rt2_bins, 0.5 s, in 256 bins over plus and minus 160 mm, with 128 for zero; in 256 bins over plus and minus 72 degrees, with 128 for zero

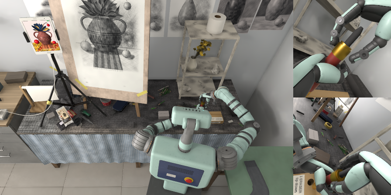R 581 -109 200, -1 5 -100, 52 85 3, 29, tips 13 18 105, 20 60 106, 5 60 106. L 588 -156 142, 24 -97 -9, -97 -24 4, 0, tips 29 -55 86, 18 -33 55, 5 -33 54. Base. Camera -495 66 1382, 64 16 -75, 25 -97 0

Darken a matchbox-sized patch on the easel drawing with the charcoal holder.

0 128 128 128 126 124 225 164 128 128 128 128 128 128 128 128 128 128 128 128 128 128 128 255 128 128 128 128 128 128 128 128 128 128 128 128
